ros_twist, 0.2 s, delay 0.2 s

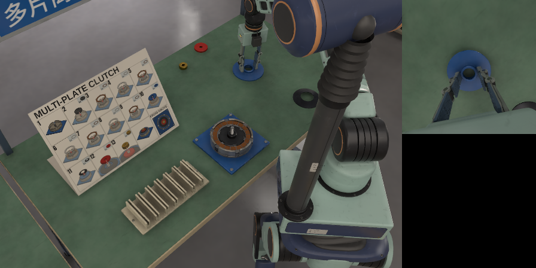R 640 236 30, -1 0 -100, 35 -94 -1, 46. Base. Camera -616 339 1130, 63 4 -78, 7 -100 0

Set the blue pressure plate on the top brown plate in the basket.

twist: {linear: {x: -0.111, y: 0.020, z: 0.083}, angular: {x: 0.00, y: 0.00, z: 0.00}}
gripper: {position: 0.034}
cmd_vel: {linear: {x: 0.000, y: 0.000}, angular: {z: 0.00}}
